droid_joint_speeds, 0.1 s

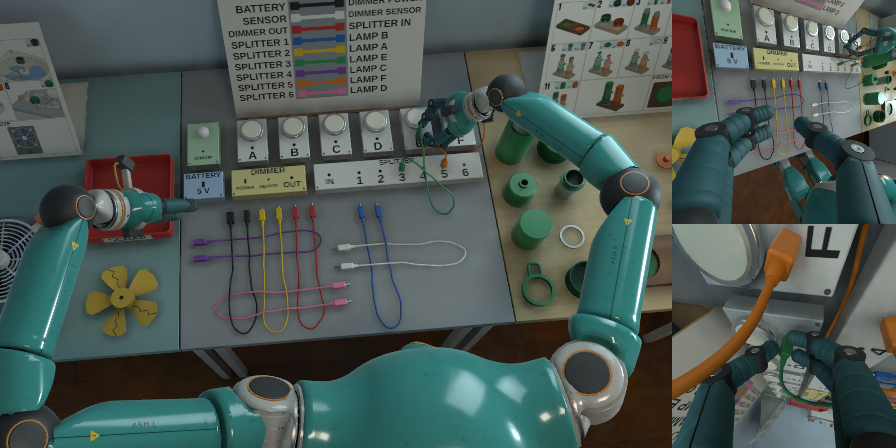R joints 105 55 -85 67 -59 50 20, 676 -116 50, 20 52 -83, -97 0 -24, 10, tips 0 -14 145, 12 11 145, -12 15 147. L joints 64 132 -38 111 -28 61 -92, 433 363 278, 33 -47 -82, -15 -88 44, 20, tips 0 19 145, 12 -18 147, -12 -19 147. Torso joints 391. Base. Camera -16 144 1270, 37 -4 -93, -9 -100 0

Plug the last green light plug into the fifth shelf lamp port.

[0.11, 0.18, 0.02, 0.19, 0.00, 0.10, 0.09, 0.82, 0.000, 0.000, 0.000, 0.000, 0.000, 0.000, 0.000, 0.000, 0.000, 0.01, 0.01, -0.01, 0.00, 0.00, 0.00, -0.01, 0.84, 0.000, 0.000, 0.000, 0.000, 0.000, 0.000, 0.000, 0.000, 0.000, 0.000, 0.000, 0.000, 0.00]
